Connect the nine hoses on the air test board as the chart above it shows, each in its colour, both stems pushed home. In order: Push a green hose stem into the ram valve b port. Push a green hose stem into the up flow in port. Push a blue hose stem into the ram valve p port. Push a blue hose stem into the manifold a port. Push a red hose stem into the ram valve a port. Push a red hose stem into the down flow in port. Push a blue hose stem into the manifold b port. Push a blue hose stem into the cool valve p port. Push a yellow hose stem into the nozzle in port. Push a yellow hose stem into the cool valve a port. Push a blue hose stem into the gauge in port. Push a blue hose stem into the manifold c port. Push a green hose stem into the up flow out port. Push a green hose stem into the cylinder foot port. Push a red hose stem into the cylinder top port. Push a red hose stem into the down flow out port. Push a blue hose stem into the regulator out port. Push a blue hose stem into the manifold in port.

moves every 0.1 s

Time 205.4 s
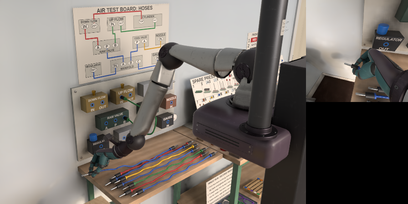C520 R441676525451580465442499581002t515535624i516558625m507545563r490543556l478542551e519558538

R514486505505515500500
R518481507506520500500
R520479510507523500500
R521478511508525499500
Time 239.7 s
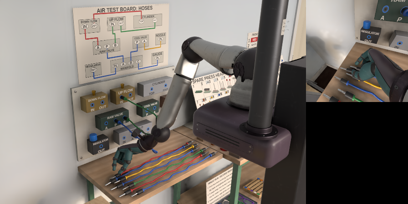C520 R466673529458581458429500571010t515529624i515565626m507543574r490540566l478539559e543555552

hold
R502500506
hold
hold
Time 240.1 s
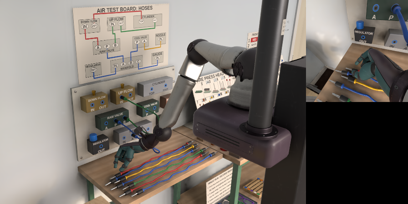C520 R466674533455579458431500573010t515529624i515565626m507543574r490540566l478539559e547557553

hold
R500504501i500499500
R500510502t501507498i501492498m500500499r500500499l501501500
R499514502500499501500t500501500i500499500m499500500r500499500
R499516502t500509498i501491498m500500499r500500499l500501499
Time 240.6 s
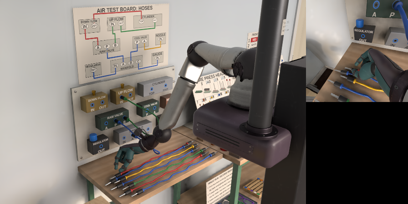C520 R466675533456579457431500573005t516532623i516561625m507543574r490540566l479539559e548559553

R499515503t499498501i499503501m500500501r500500501l500500501
R497512504
R495508506
R493505508
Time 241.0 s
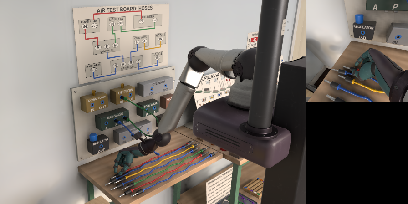C520 R465680535455579457431500572007t516530624i515562625m507543574r490540566l479539560e548564553

R494504506t499499500
R496504503i500501500
hold
hold
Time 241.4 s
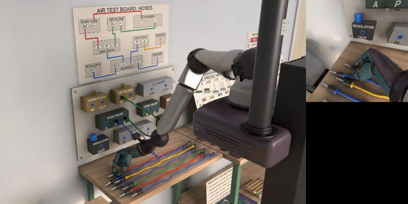C520 R463681536455578457431500572009t515530624i515563625m507543574r490540566l479539560e548566553

hold
Rt499505500i500495500
R501500499
Rt499505500i500495500
Rt499501500
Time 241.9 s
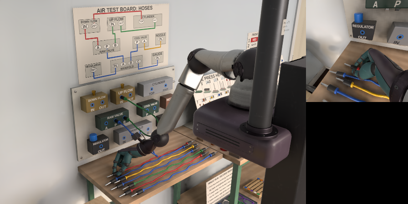C520 R464681536455578457431500572005t516532625i516560626m507543574r490540566l479539560e548566553

Rt500507498i501492498m500500499r500500499l500500499
Rt500514495i502486494m500500497r500500497l501500497
Rt501519493i503482492
Ri503483493m500500497r500500497
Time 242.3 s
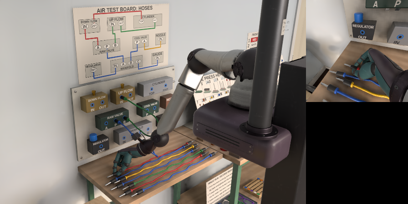C520 R464682536455579457431500572002t516533624i516557625m507544572r490540564l479539558e548566552

Rt501519493m500500497r500500497l501500497
Rm500500497
Rm500500497r500500497
Rt501518494i503482493m500500497r500500497l500500498
hold
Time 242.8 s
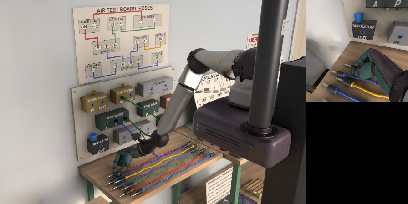C520 R464682536455579457431500572002t516534624i516558625m507544567r490540560l479539554e548566552

Rm500500497r500501497l500500498
R498499497
R494498493i503483493m500500497l500501498
R485498486
R477498479t501513496i502488496m500501498r500501499
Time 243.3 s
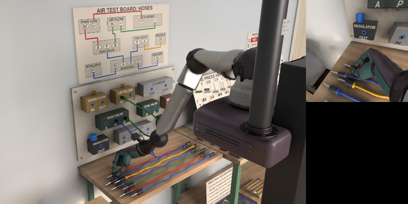C520 R462681535455579457431500572002t515534624i516557625m507544564r490541557l479540552e546566552

R471498473t501508498i501493498l500501499
R468499470
R468499470r499501499
R469499471l500501500
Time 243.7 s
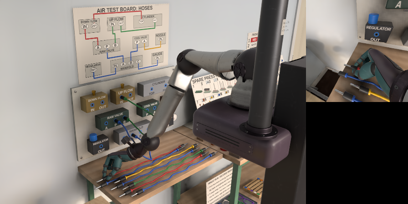C520 R453681527455578457431500572003t515533624i516558626m507545563r490542556l478541551e536566548

R475500475
R481500481
R489500489
hold
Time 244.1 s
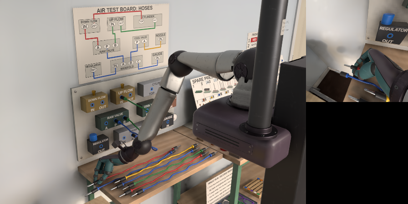C520 R446681520455579457431500572003t515533624i516558626m507545563r490542556l478542551e528566543

hold
hold
hold
hold
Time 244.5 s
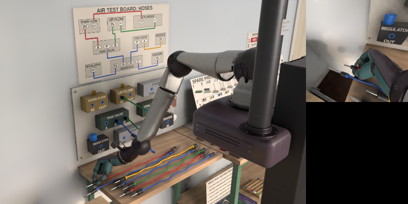C520 R445681520455578457431500572003t515533624i516558626m507545563r490542556l478542551e528566543

Rt501506498i501495498
Rt500501500i500499500
Rt500498500i500502500
Rt500496500i499503500
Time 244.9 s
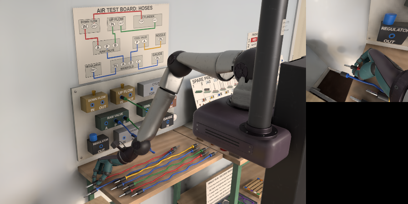C520 R445681520455578457431500572005t515532625i516559626m507545563r490542556l478542551e528566543

Ri499503500
Ri500502500
Rt500501500i500502500m500501503r500498503l500500502
Rt500501500m500500505r500498506l501498505
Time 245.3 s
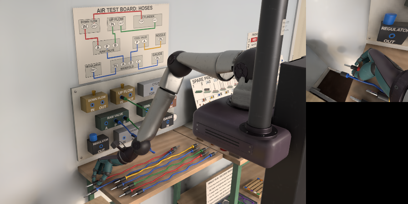C520 R445681520455578457431500572009t515529624i516562626m507545564r490542557l478542551e528566543

Rm500499504r500500505l501497505
R501500499m499498507r500500503l501498505
R501501498m499500504r500500502l500500503
Rm499501504r500500502l500500502
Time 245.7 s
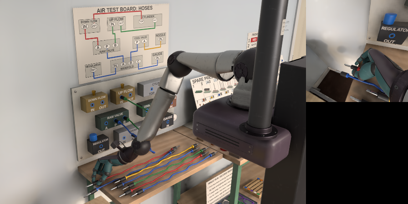C520 R445682519455578457431500572008t515530624i515563626m506544571r490541562l478539557e528567543

Rm500500502r500500502l500500502
Rm500499503r500500502
Rm500500502r500500502l501500501
Rm500500501
Rr500500501
Rt500505500i501494500
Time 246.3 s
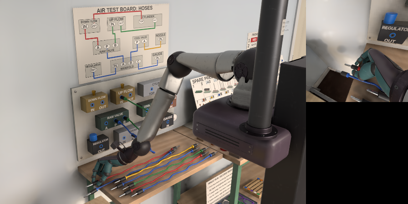C520 R445682519455578457431500572008t515530624i515563626m506544574r490541565l479539559e528567543

hold
Rt500505500i501494500
Rt500502499i500497499
Rt501509497i501490496m500500498r500500499l500500499
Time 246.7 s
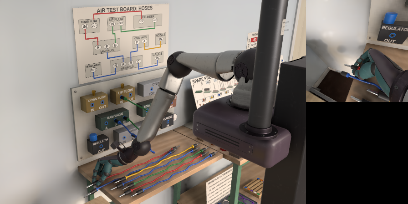C520 R445682519455578457431500572004t515533625i516559626m506544574r490541565l479539559e528567543

Rt501516494i502484493m500500497r500500497l500500497
Rt502519493i503482493m500500497l501500497
Rm500500497r500500497
Rm500500497r500500497l501501498
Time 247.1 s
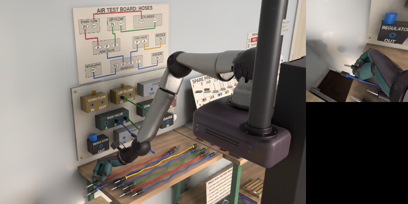C520 R445682519455578457431500572002t515534624i516558625m506544570r490541562l479539556e528567543

Rm500500497l500500498
Rm500500497r500500497l500500498
Rt502517494m500500497r500501497l500500498
hold
R501498500m500500497r500501498l500501498
R501496499
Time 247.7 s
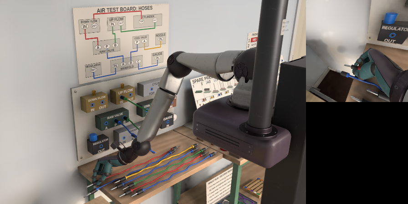C520 R445682519455578457431500572002t515534624i517558625m506544565r490541558l478540553e528567543

R501492499
R502486499m500501498r500501499l500501499
R502483498
R502483499
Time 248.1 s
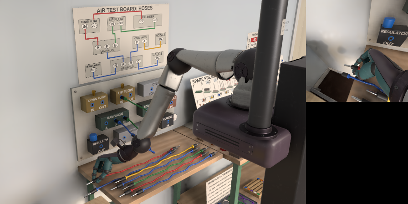C520 R445678519455579457431500572003t515534624i517558625m506545563r490542557l478542552e527564543

R502487498
hold
R502495499
hold
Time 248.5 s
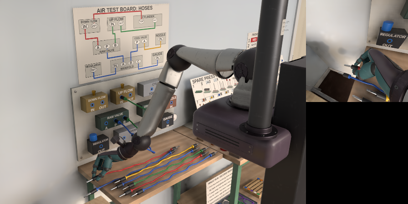C520 R445676518455579457431500572003t515534624i517558625m506545563r490542557l478542551e527561543

hold
R501499500
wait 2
R501495497499500501500t503518494i502482493r500501499l500500499
R502488495498500503500
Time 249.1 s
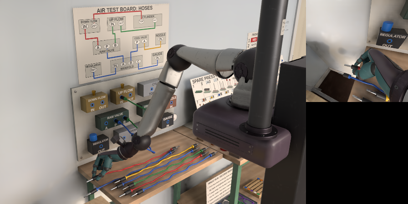C520 R445675518455578457431500572003t515534624i516558625m506545563r490543556l478542551e527561543

R503474491494500506500i503481492
R503461488491500510500
R504449487487500513500t503519493
R505443489486501515500
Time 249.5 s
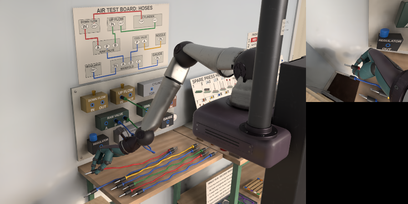C520 R446664515448569450431500572003t515534624i516558625m506545563r490543556l478542551e534558547

R506449494487503515500
R507461497490506513500
R507481498495511508500
R506496498499517503500
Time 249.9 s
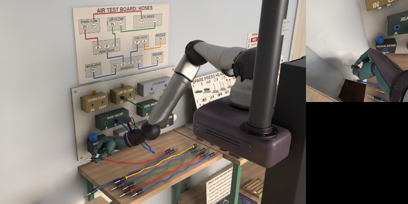C520 R447652514436557448436499577003t515534624i516558625m506545563r490543556l478542551e545558552

R506506499503521499500
R506511499505524496500
R506512500506525494500
R506512501506526493500
